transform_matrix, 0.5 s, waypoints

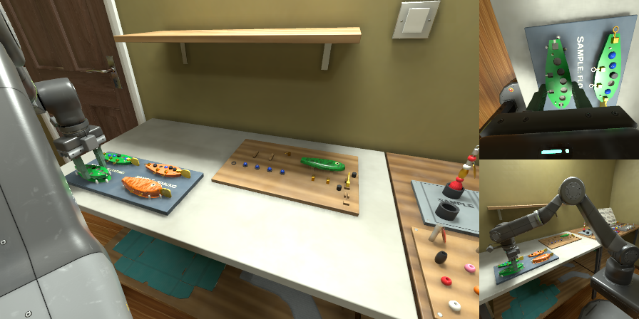R 430 509 44, 0 -3 -100, 100 -2 0, 47. Base. Camera 67 -121 421, 78 34 -53, 38 -93 -3
matrix: 0.020 1.000 0.002 0.430 0.999 -0.020 -0.029 0.509 -0.028 0.003 -1.000 0.044; gripper: 0.047
base: 0.000 0.000 0.000

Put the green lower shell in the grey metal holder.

matrix: 0.019 1.000 0.003 0.431 0.999 -0.019 -0.028 0.509 -0.028 0.003 -1.000 0.034; gripper: 0.043
